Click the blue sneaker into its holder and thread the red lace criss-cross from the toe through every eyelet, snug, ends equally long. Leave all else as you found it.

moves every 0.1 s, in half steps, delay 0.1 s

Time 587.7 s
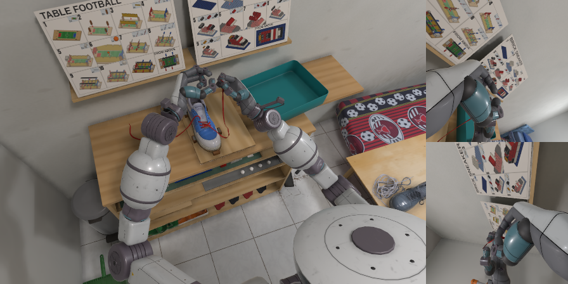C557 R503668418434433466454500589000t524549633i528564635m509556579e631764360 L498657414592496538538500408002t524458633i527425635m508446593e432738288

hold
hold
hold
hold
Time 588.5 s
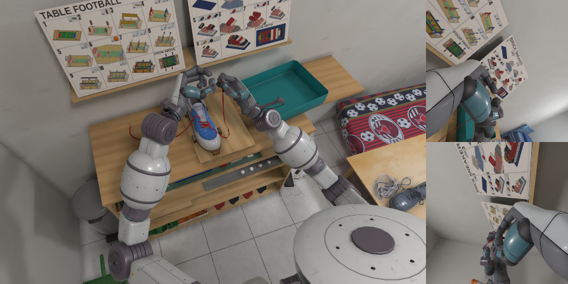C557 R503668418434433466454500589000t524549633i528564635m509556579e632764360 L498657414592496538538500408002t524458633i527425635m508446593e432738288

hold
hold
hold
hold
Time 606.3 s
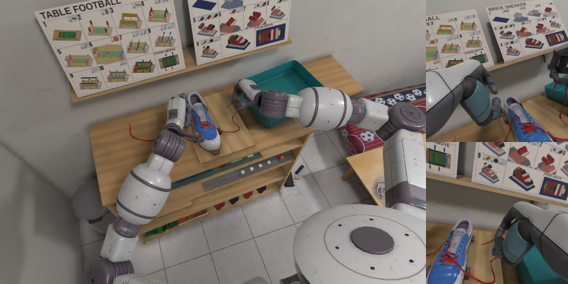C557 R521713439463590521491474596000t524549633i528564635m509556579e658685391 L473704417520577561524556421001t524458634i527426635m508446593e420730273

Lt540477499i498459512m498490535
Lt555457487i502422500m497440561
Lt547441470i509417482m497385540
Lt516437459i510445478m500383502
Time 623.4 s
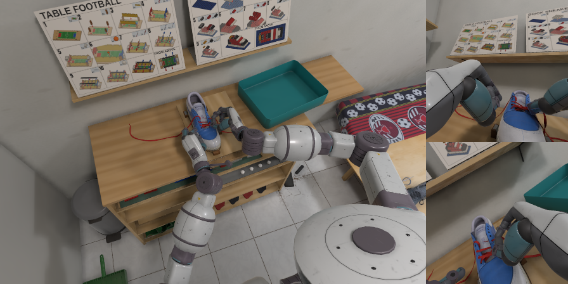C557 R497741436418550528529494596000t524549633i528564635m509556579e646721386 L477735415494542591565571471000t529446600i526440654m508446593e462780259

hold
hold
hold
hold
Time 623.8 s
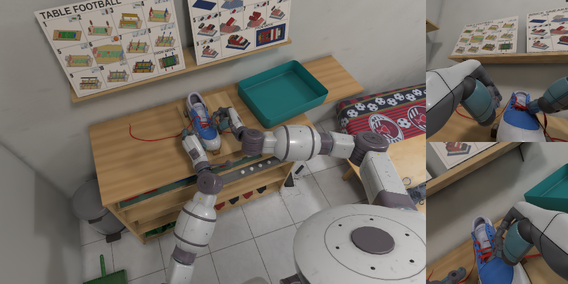C557 R496741436418550528529494596000t524549633i528564635m509556579e646721386 L477735415493541591565571473000t529446600i526440654m508446593e463780259

hold
R497500501
hold
R497500501
R497502501
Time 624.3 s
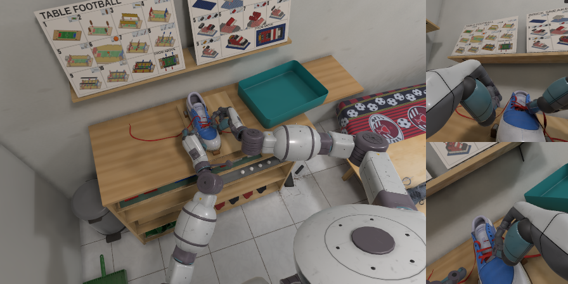C557 R496741436418550528529494596000t524549633i528564635m509556579e646721386 L477735415493541591565571473000t529446600i526440654m508446593e463780259

hold
R497502501
hold
hold
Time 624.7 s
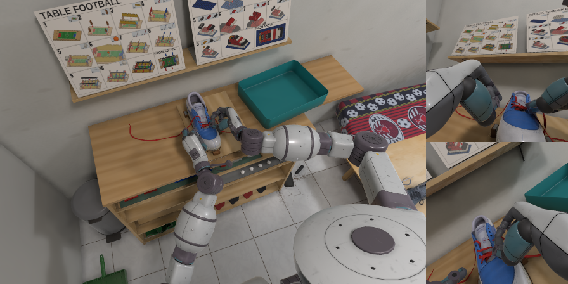C557 R496741436418550528529494596000t524549633i528564635m509556579e646721386 L477735415493541591565571473000t529446600i526440654m508446593e463780259

hold
Rt501509495i502491494m500500501
Rt501502498i501499498m500499506
Rt500495500i499508500m500500507
Rt499492500i498511500m500498510
Rt500492501i498511501m500499509
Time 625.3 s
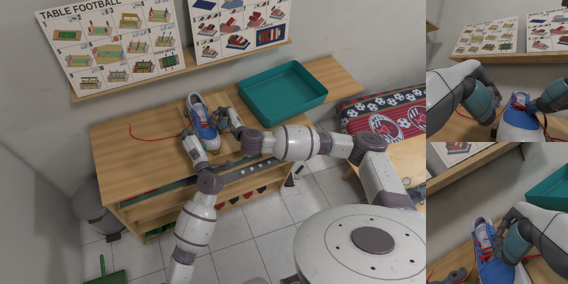C557 R496741436418550528529494596000t524547632i528568635m509555585e646721386 L477735415493541591565571473000t529446600i526440654m508446593e463780259

Ri499506501
Rt500499500i499501500
Ri500499500
hold
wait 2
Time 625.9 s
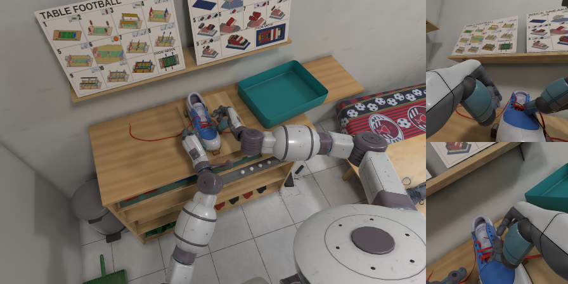C557 R496741436418550528529494596003t524542633i527575636m509554592e646721386 L477735415493541591565571473000t529446600i526440654m508446593e463780259

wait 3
R503494497
R512484496
R515478495502496494500i500499499
R510480497504490484500t501503499i501497498m500500499
R503484499505484474500t500501500i500499500m500500501e502446518
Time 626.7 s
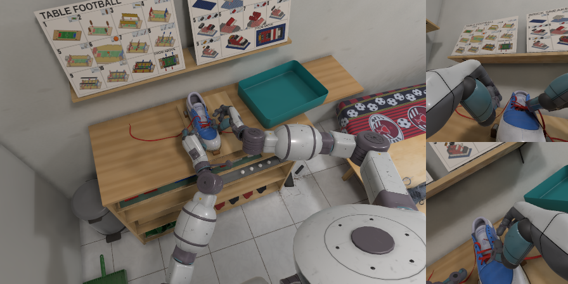C557 R497739435418551527528493596003t524542633i527575635m509554592e648720386 L477735415493541591565571473000t529446600i526440654m508446593e463780259

R497488503508482467500t500503499i500497499m500500499e498434523
R494488504507480462500t501505498i501495498m500500496
R493488502507478462500t500499501i500501501m500500501
R494486500507478462500m500500502
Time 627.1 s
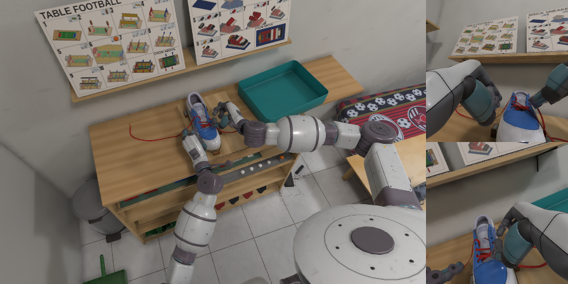C557 R498737435428567521513484598000t524545632i527572634m509554591e647708390 L477735415493541591565571473000t529446600i526440654m508446593e463781259

R493488502507480462500e481436517
R492488504507480462500e479434516
R493488502507480462500e474438514
R493490502507480462500e474442512
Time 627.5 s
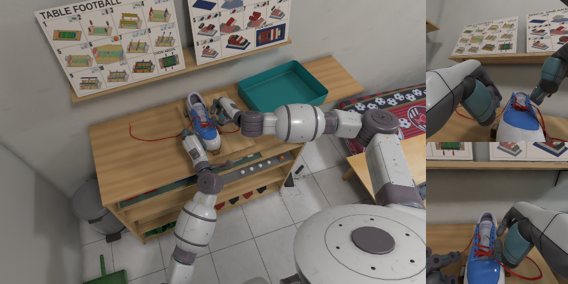C557 R497735436446583515493478597001t524543633i527574636m509554593e643695393 L477735415493541591565571473000t529446600i526440654m508446593e463780259

R491488501507478464500e471440511
R493490502507478464500
R493490502507480462500
R494492500506484470500
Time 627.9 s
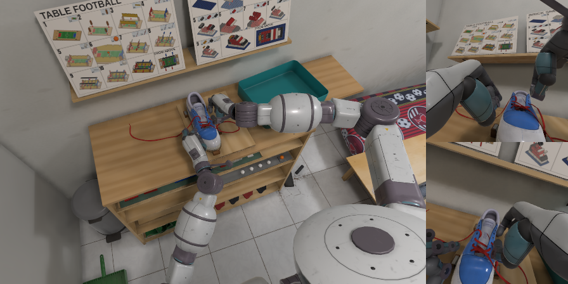C557 R496733436467594513472477593001t524542633i527574636m509554593e637683396 L477735415493541591565571473000t529446600i526440654m508446593e463780259

hold
hold
hold
R500500500500500500500
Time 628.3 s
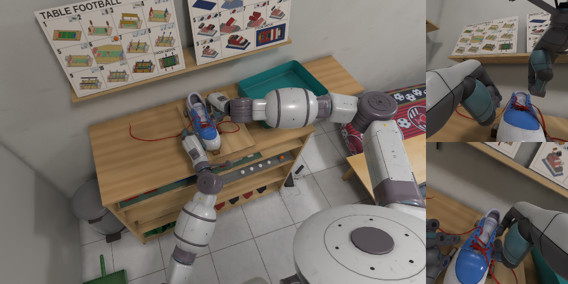C557 R496732436479597514463479590001t524542633i527574636m509554593e633679396 L477735415493541591565571473000t529446600i526440654m508446593e463780259

R491502501501504490500
R480504503506512477500
R469506504510520467500e394466505 L498500499
R464506504512522462500e379458499
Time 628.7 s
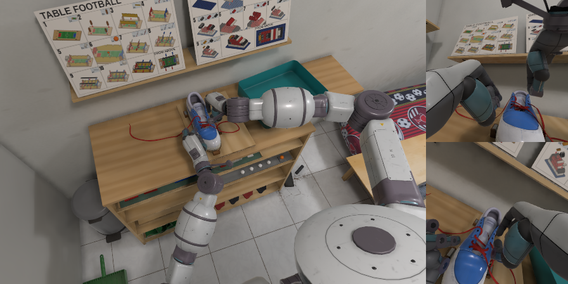C557 R495733436486598516464480591001t524542633i527574636m509554593e627677397 L478735415493541591565571473000t529446600i526440654m508446593e463780259

R469506504510518465500
R480508503508512477500
R490516505504506489500
R495516507
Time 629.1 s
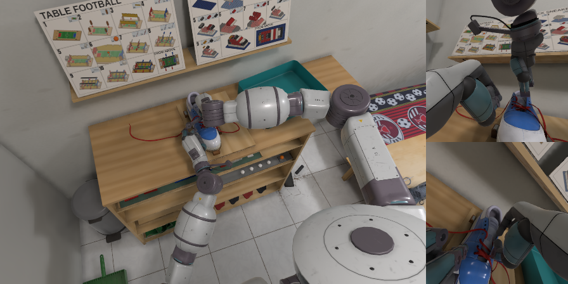C557 R490735437511597522472481594001t524542633i527574636m509554593e607671396 L477735415493541591565571473000t529446600i526440654m508446593e463780259

R497516508501500498500
R498512506
R497510503
R497510501
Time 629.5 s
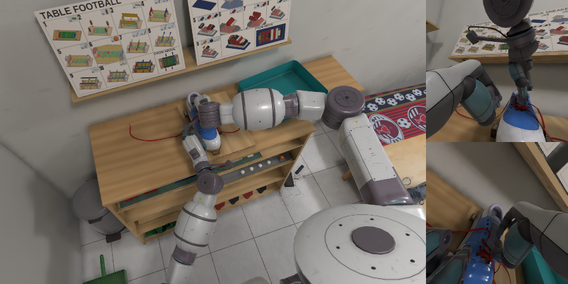C557 R489738439513597523472481594001t524542633i527574636m509554593e605673396 L477735415493541591565571473000t529446600i526440654m508446593e463780259

R499508502t500504500i500496500
Rt500506500i500495500
Ri501495500
Rt500504500i501495500
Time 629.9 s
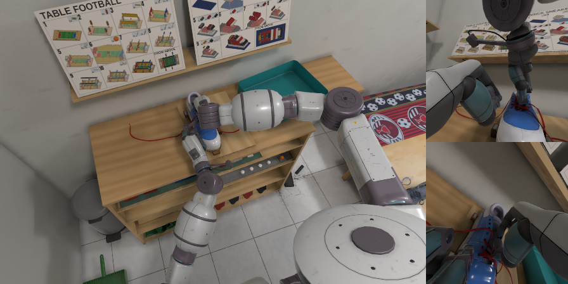C557 R489739439513597523472481594000t525545633i527571636m509554593e604674396 L477735415493541591565571473000t529446600i526440654m508446593e463780259

Rt500503500i501495500
Rt499503500i500495499
Rt499504500i500495499
Rt499505499i500495498
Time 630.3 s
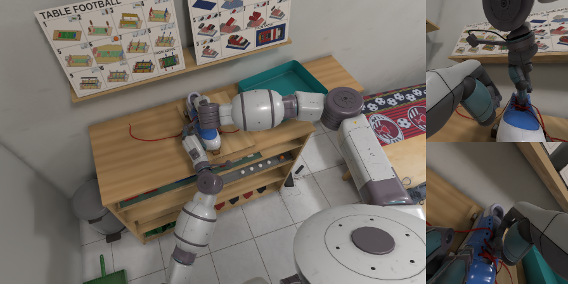C557 R489739439513596523472481594000t525549634i528566636m509554593e604674396 L477735415493541591565571473000t529446600i526440654m508446593e463780259

Rt499500499i500499499
Rt500503498i501496498m500500499
Rt500505497i501494497m500500496
Rt500506497i501494497
Rm500500496
Rm500500496
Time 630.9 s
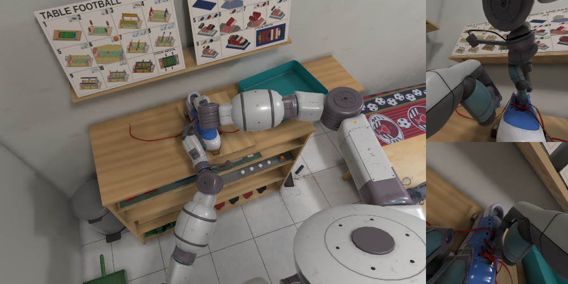C557 R489739439513596523472481594000t525549634i528565636m509554589e604674396 L477735415493541591565571473000t529446600i526440654m508446593e463780259

Rm500500496
Rm500500496
Rm500500496
Rt501508496i502492495m500500496 L492492493497504497500
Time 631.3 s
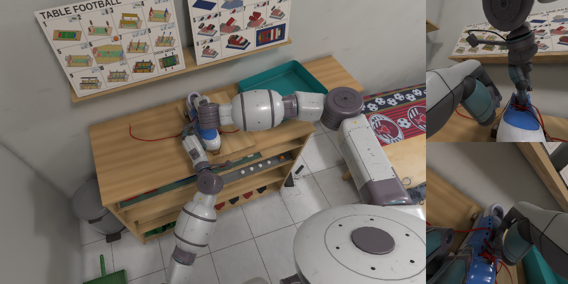C557 R489739439513596523472481594000t525549634i528565636m509554584e604674396 L477735415493541591565571473000t529446600i526440654m508446593e463780259

Rt501510495i502491494m500500496 L481474481491512490500e439466487
R499498497m500501497 L470460470488518485500e409444480
R494492494m500501498 L467456467486520485500e401432475
R491488490t500508496i501492495m500501498 L467458467485520484500
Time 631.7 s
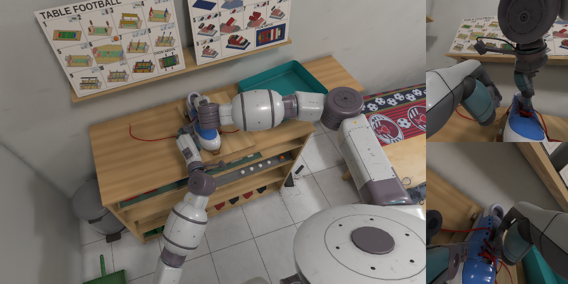C557 R489739439513596523472481594000t525549633i528565636m509555580e604674396 L474730410505546589567564463000t529446600i526440654m508446593e453774256

R489486490t500505497i501495497 L469456468485520484500
R487484489t500505498 L469456468485520484500
R486480486 L468458470485522484500
R486476485e486482497 L468458470484522486500e415400463
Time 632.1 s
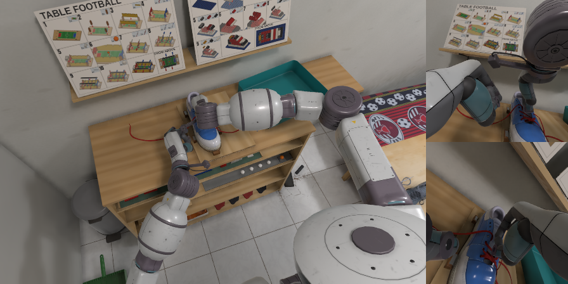C557 R486735437513597523472481594000t525549634i528565636m509556578e602672396 L469721403523554581567552447000t529446600i526440654m508446593e434759251

R485472482e484478496 L468458470486520485500e421398459
R488470481 L475466474490516488500e442418466
R492470482i501495497 L486484486e473458482
R498472487 Le493488495
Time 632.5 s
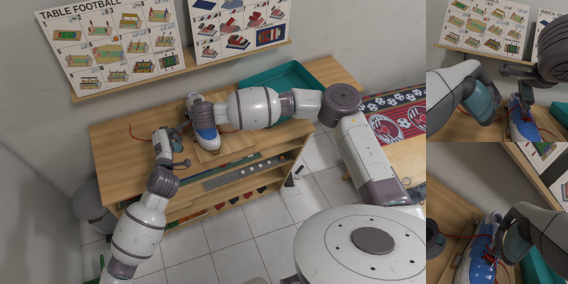C557 R484730433513596523472481594000t525549634i528565636m509556578e600669395 L464714397537558573563541435000t529446600i526440654m508446593e419740243

R506474489m500500501 L499500502
R507480492
hold
hold
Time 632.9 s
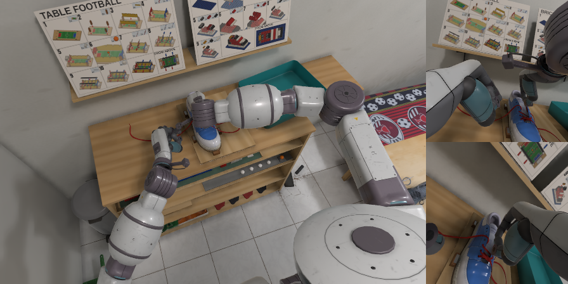C557 R484725431513597523472481594000t525549634i528565636m509556579e600666395 L464713397538558572563541434000t529446600i526440654m508446593e418739242

hold
hold
R513476500495494515500
R524452498488488528500
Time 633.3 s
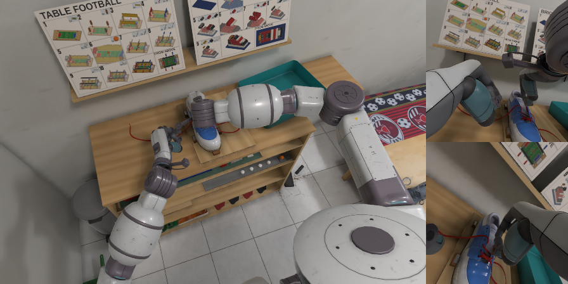C557 R484725431512597523472481594000t525549634i528565636m509556579e600666395 L464714397538558572563541434000t529446600i526440654m508446593e418739242

R533436501485484535500t500505497e607504509
R532438499485484537500t500506497i501494497e607508504
R528440499484484539500t500507496i501493496e602514500
R524442498485484537500t500508496i501492495e592518497
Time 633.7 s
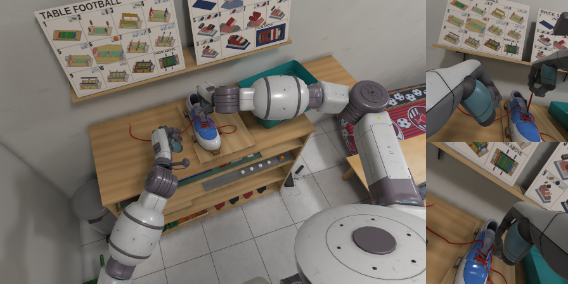C557 R489712430486598513466483593000t525549634i528565636m509556579e619667397 L464713397538558572563541434000t529446600i526440654m508446593e418739242

R520440497487488529500t501509495i502491495m500500499e570510495
R515436493490492522500i502490494e551502495
R508432490493494514500t501508496i502492495e529490496
R503432491495496513500t500505497i501494497e518484496
